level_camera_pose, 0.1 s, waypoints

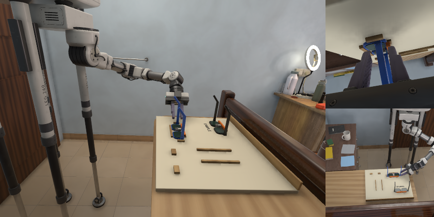R 86 299 702, 3 63 -78, 100 -1 3, 28. Base. Camera 348, 2 35 94, 100 -6 0
R521575426503563422600499503028 B500500500

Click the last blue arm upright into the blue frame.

hold
